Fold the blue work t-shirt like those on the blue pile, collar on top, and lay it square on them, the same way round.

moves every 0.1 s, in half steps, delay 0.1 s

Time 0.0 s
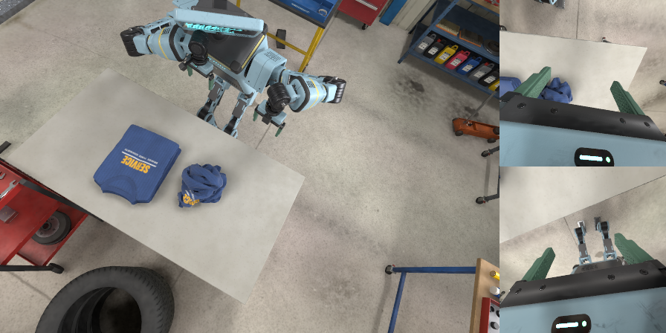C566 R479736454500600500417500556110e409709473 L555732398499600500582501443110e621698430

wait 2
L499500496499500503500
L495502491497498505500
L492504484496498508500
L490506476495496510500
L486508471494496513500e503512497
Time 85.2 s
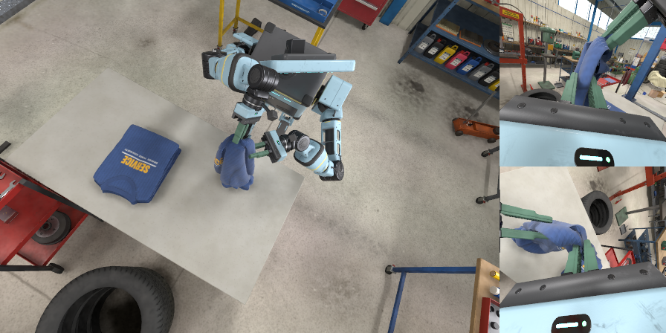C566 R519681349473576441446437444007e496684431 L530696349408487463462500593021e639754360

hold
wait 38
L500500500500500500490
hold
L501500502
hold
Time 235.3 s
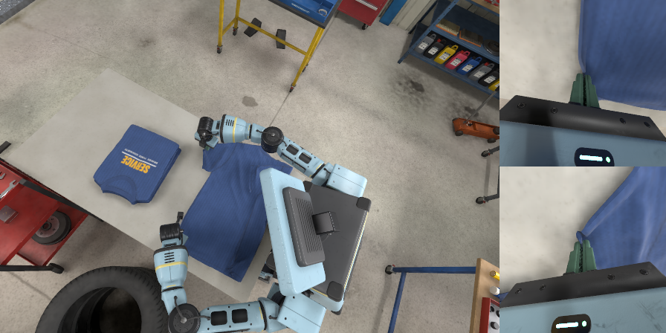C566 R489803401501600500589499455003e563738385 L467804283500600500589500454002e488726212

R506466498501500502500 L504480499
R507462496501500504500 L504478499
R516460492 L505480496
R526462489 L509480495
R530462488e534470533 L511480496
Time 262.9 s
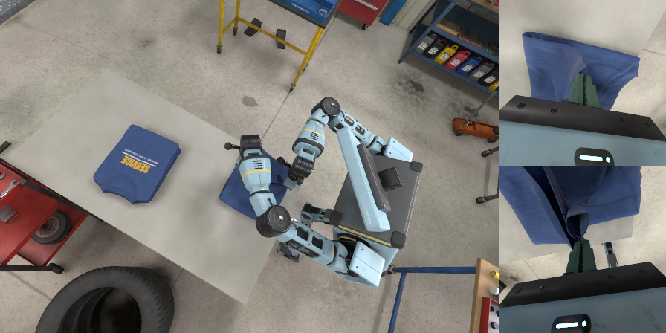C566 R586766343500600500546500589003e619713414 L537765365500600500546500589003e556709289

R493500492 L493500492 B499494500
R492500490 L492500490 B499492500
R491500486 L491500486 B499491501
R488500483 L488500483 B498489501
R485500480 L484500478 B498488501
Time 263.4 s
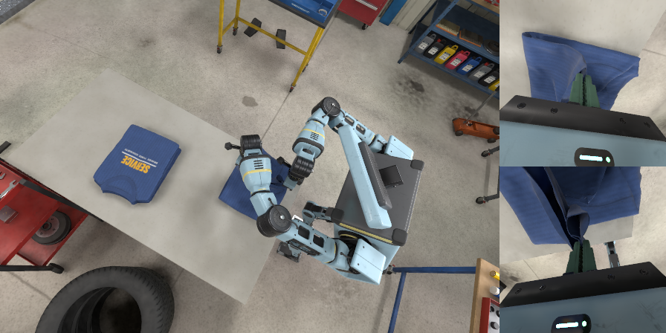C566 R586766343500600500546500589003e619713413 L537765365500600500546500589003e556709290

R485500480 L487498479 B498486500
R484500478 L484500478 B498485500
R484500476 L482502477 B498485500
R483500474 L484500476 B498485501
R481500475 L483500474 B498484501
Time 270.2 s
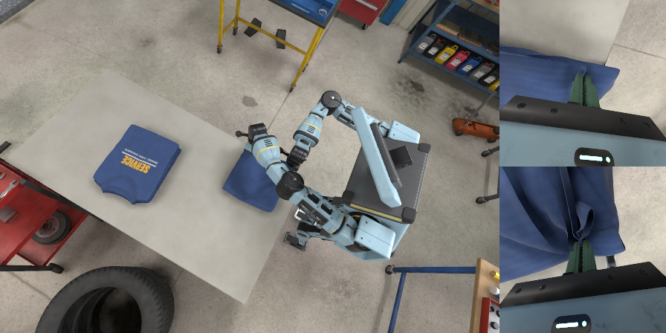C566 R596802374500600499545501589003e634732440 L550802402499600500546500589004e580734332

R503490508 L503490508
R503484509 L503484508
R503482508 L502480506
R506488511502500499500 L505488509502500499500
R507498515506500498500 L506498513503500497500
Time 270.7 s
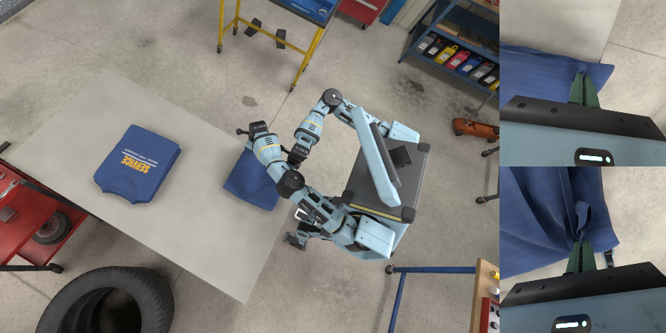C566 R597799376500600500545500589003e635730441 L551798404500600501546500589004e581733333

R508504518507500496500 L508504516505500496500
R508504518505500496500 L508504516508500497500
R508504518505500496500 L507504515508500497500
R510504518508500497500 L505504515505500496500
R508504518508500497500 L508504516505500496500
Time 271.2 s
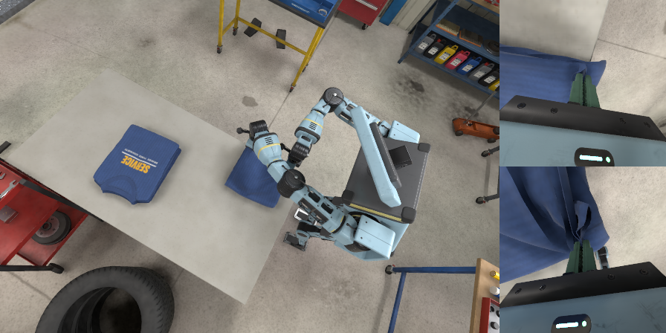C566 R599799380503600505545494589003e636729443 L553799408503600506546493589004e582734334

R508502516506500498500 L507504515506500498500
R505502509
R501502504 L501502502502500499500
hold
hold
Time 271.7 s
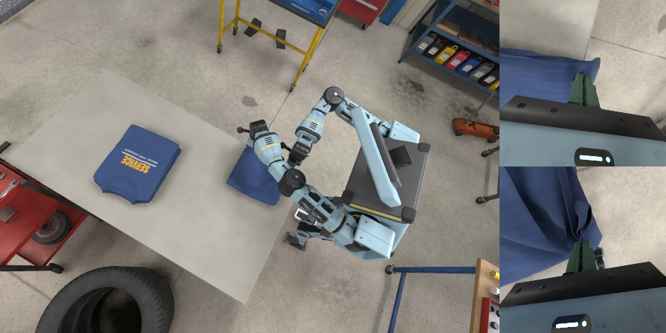C566 R600800383504600509545490589003e637729444 L554800410505599509545490588004e583735335

hold
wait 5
R489478479495500504500 L489476479495500504500
R477456457490500508500 L477454455490500508500
R471444446487500511500 L468440443487500511500
R471446446487500511500 L473444444486500509500
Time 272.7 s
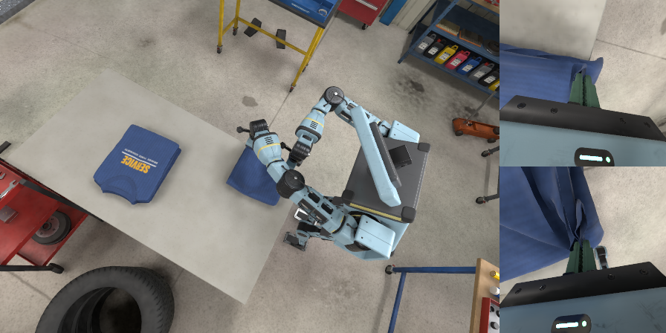C566 R598795379501600505545495589003e636727442 L551795406501600506546494589003e579731331

R472446448487500511500 L473444446484500510500
R472446448487500511500 L471444444484500510500
R472446448487500511500 L471444444487500511500
R473446450487500511500e492474482 L473444444487500511500
R477446455488502508500e491474480 L475446451490500508500
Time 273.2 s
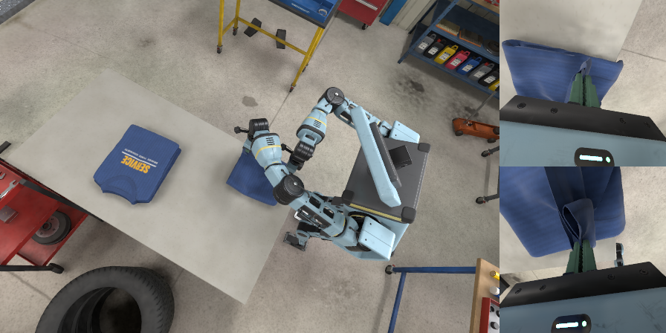C566 R591780365492599493545510589003e632723436 L544780391492599493545510589003e574719321

R478448461492502507500e494488487 L478446459493500504500e496460474
R482452464493500504500e490480476 L480448460493500504500
R482450466495500504500e492472475 L480444460494502506500
R482450466496500506500 L480448458493502504500
R482450464494500506500 L480450458495500504500
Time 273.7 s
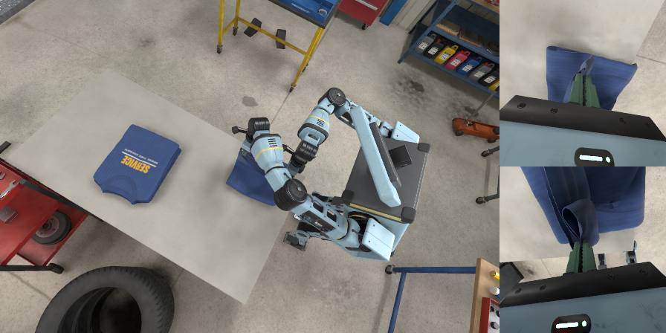C566 R585766354486598486545519587003e630716430 L537765379485598486545519587003e572708313

R480450465494500506500 L480448460495500504500
R482450466496500506500 L481446462496500506500
R487452475495500504500 L485448469495500504500
R492452484495500504500 L490450478495500504500
R492454490497502503500 L492452484
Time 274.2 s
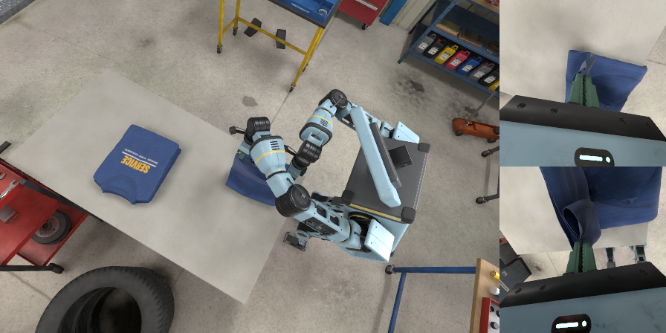C566 R581753345481597481544525586003e628710423 L532751368482597482544524586003e572701307

R492454490497502503500 L491452486497500503500
R494454487 L490452484497500503500
R494452487497500503500 L492452484497500503500
R494454487 L490452484497502503500
R494456489497500503500 L493454485
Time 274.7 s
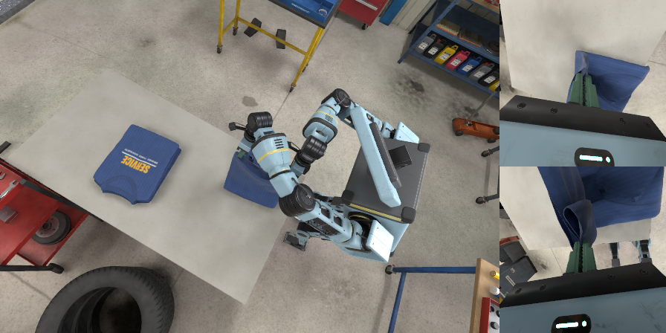C566 R579740342479596479544528585003e628705419 L530738364479596479544528586003e574696306

R496474493 L495472491
R497490499
L500502500498500501500
hold
L500500500
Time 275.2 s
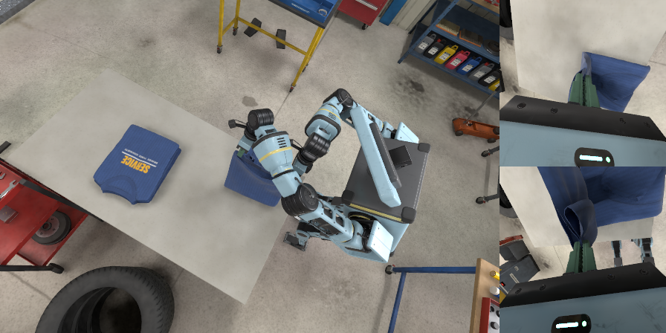C566 R578734340478595478544530585003e628702417 L529732362478595478544529585003e575693306

hold
hold
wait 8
R500496500501500502500 L501490502501500502500
R501490502501502504500 L501482502501500504500
R501488502501502504500 L501476504502502506500
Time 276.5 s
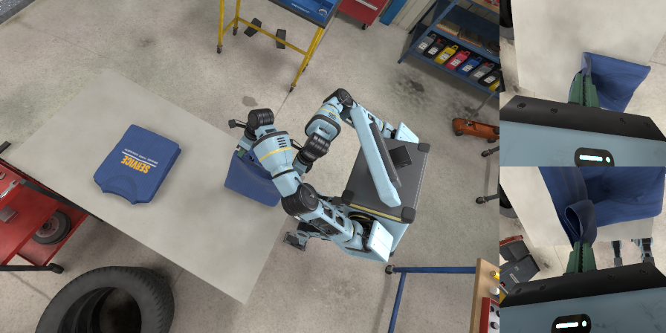C566 R578734341477595478544530585003e628702417 L529731362478595479544529585003e575693306

R501488502501500504500 L501478504
R499488503503500503500 L501478504501502504500
R499490503503502503500 L499480504501500504500
R500494500 L501486504
hold
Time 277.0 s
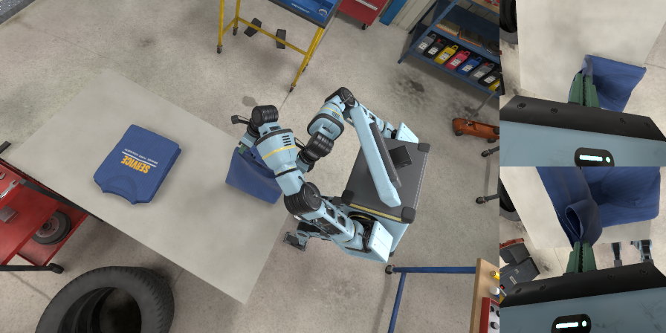C566 R578731341474595481544529585003e629699417 L529725363474595480544530585003e577690306

L500500500
hold
hold
hold
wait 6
R507524515501500497500 L508526518503500497500
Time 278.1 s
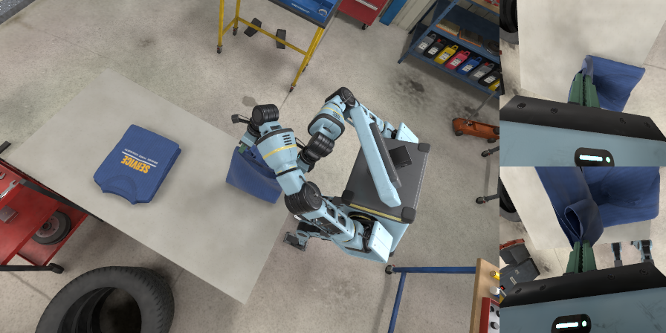C566 R578731341474595481544529585003e629699417 L529725363474594480543530585003e577690306

R517548530503498495500 L518552534504500494500
R520558540504498494500 L521566544504500494500
R520556540506500492500 L521562544506500494500
R518558536506500492500e506520532 L522564541506498492500
R518558536506500492500 L520564540506498492500
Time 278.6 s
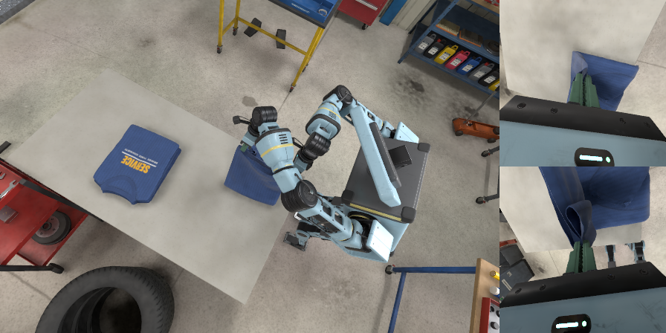C566 R582742349478596484544525586003e630705424 L533737372478596484545525586003e575696309

R519556538506498492500 L520564542504500492500
R519558538504498492500 L520564542504500494500
R518556536504500494500 L520562542506500494500
R520556535506500492500 L520562542506498492500
R521552537508500491500 L522560541508498491500
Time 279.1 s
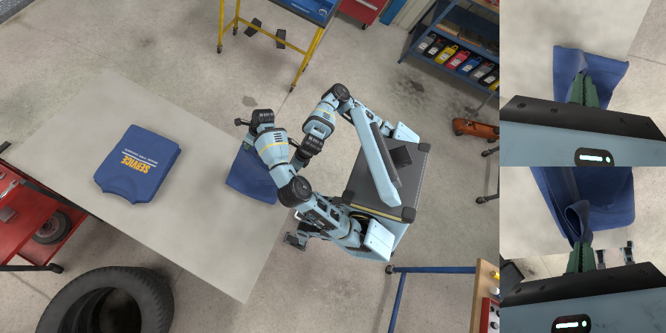C566 R587758358485598488545518588003e632711433 L539754382485598488545517587003e575705316

R522552539509500490500 L523556543510500492500
R522550539511500490500 L521552544512500492500
R522550539511500490500 L521552544511500490500
R520550540511500490500 L523554543509500490500
R520550540509500490500 L523554543510500492500
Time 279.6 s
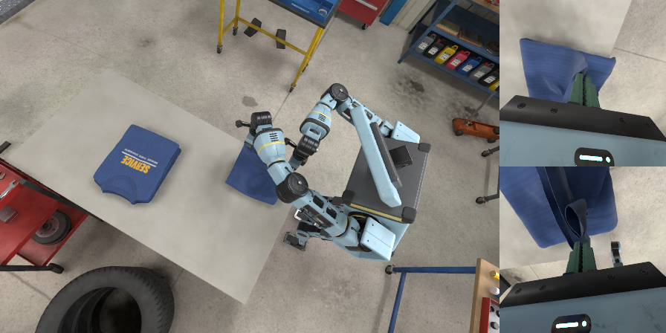C566 R592771369493600496546506589003e634717438 L545770394493600497546506589003e576715323

R522550539509500490500 L521554544512500492500
R522548539511500490500 L520552542511500490500
R522550539511500490500e505512509 L522554541511500490500
R521546537510498492500 L520550540510500492500
R512528523507498496500 L513532525
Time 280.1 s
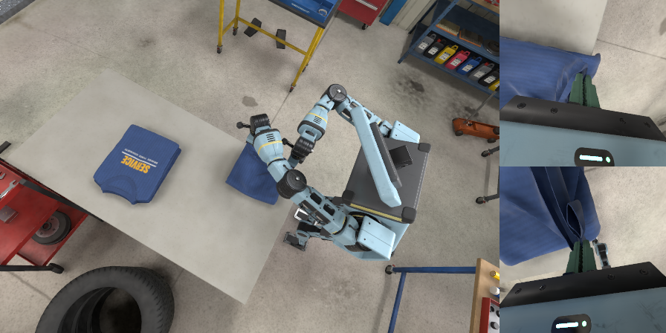C566 R598786380503600507546493589003e637723443 L552786406503600507546492589003e580727332

hold
L499500498502500499500
hold
hold
L501500502
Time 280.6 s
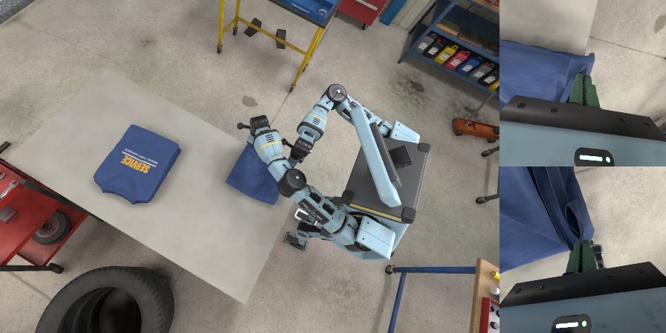C566 R599789382504600509545490589003e637724443 L553788408504599509545490588003e580728332

hold
hold
hold
hold
R507516515505500496500 L507516515505500496500
R515532527511500494500 L511534528511500494500
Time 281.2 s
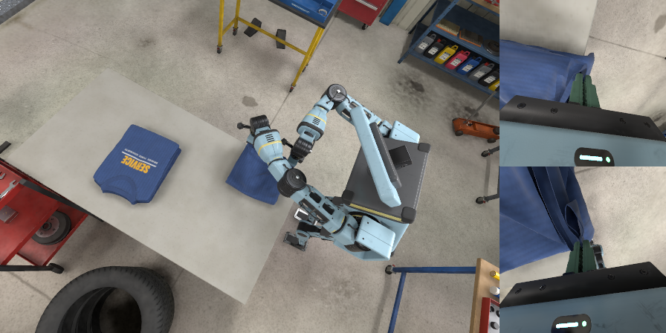C566 R599789383504599509545490589003e637724443 L553788409505599509545490588003e580728333

R517540532513500494500 L516542535513500494500
R517538530513500494500 L516538535513500496500
R515530527513500494500 L514532529513500496500
R511522521513500494500 L511524526513500494500
R508518518513500494500 L510520522513500494500
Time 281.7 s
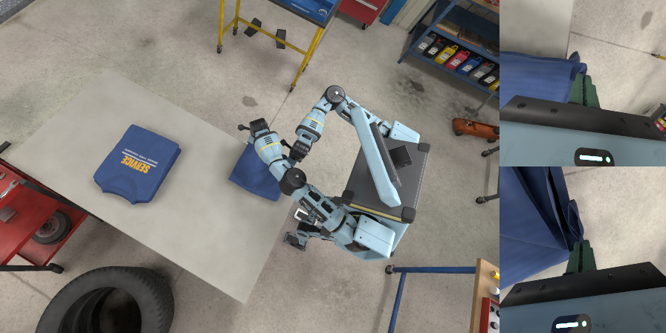C566 R604798390510597520544478587003e637727444 L557798417510597520545477586003e584735336

R508516516513500494500 L511520520511500494500
R506510511 L506514511508500497500
L502504506
hold
hold
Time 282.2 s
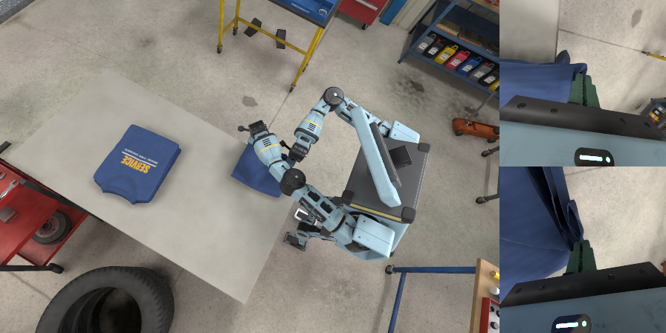C566 R605801393513596526544470585003e636728443 L559801421513595527544470585004e585739337

hold
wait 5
R489480479492500503500 L487478475492500503500
R477460455485500507500 L475458449485500507500
R471448444484500510500 L466446437484500508500
R473450444482500510500 L470450436482500508500
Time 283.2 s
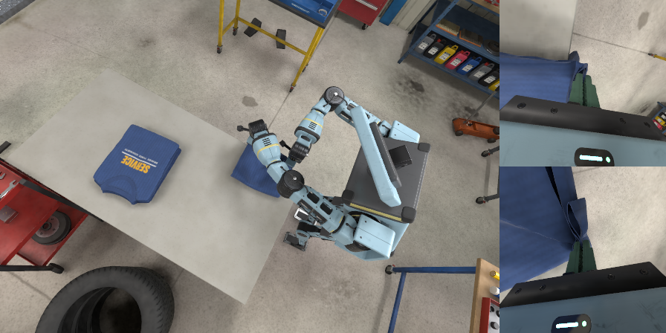C566 R602795387510598520544478587003e635727442 L555795414510598520545478587003e581735333

R471450446482500508500 L471448438482500508500
R471450446482500508500 L471450440482500508500e482452472
R471450446482500508500 L469450439482500508500
R471450446482500510500 L468450437482500508500
R470458443484500510500 L468458435485500507500
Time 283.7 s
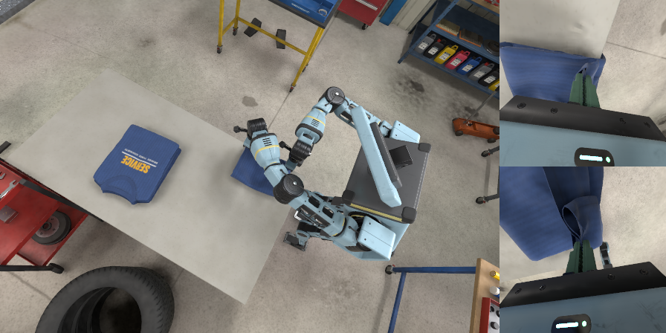C566 R594782372502600504545496589003e633722437 L547782397501600504546496589004e575723324

R469466439487502506500e482484466 L466466431489500504500
R470470436491500503500 L466470429491500503500
R469470439491500505500 L466468429491500503500
R469470439491500505500 L468468430489500506500
R470470441491500505500 L466470431489500506500
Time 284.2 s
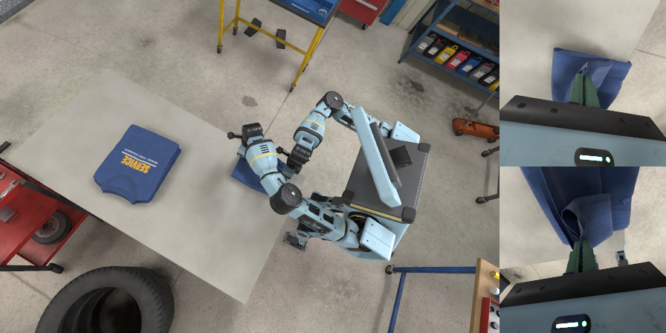C566 R586772356497600494546507589003e628719428 L537772379497600494546507589004e570715312

R469468439489500506500 L466470429491500503500
R470472443491500505500 L467470433491500503500
R482482464495500504500 L480482460
L496494487
hold
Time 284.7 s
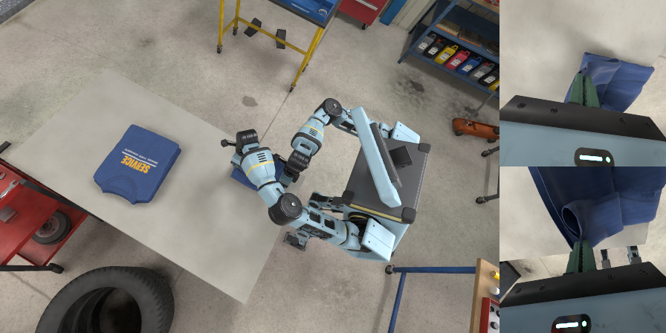C566 R580766343494599488545514588003e624717416 L530766364494599487545514588004e567710301

R501500502498500501500
hold
B500502500
B500505500
B500510500
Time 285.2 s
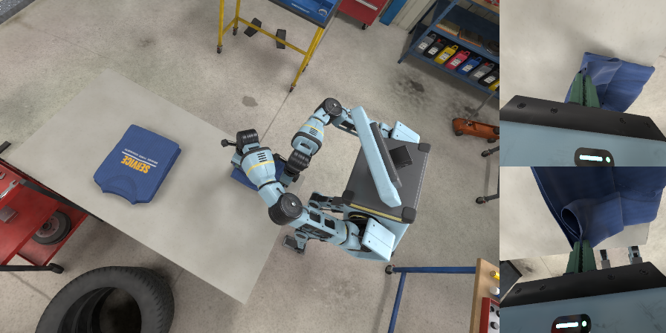C566 R579766343493599487545515588003e624717416 L530766364494599487545514588004e567710300

B500515500
B500519500
B500523500
B499526500
B499529500
